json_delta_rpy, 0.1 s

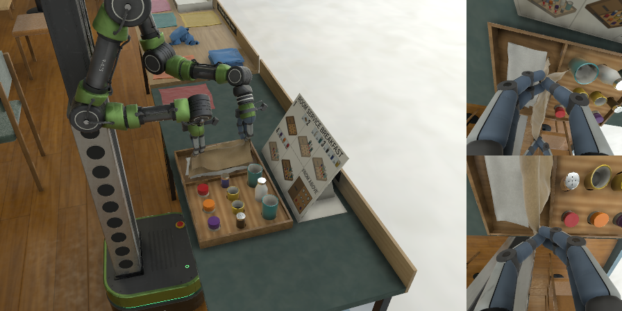R 238 -161 166, 1 -1 -100, 18 -98 1, 0, tips 0 -7 146, 12 0 147, -12 4 148. L 431 -124 168, -1 1 -100, 17 -99 -1, 0, tips 0 3 146, 12 -7 148, -12 -5 147. Base. Camera 105 -1379 1135, 17 76 -63, 98 -22 -1

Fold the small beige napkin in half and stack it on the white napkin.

{"right": {"position": {"x": 0.3, "y": -2.0, "z": -2.8}, "rotation": {"roll": 0.0, "pitch": 0.0, "yaw": 0.5}}, "left": {"position": {"x": -0.1, "y": -0.7, "z": -3.4}, "rotation": {"roll": 0.1, "pitch": 0.0, "yaw": 0.5}}}
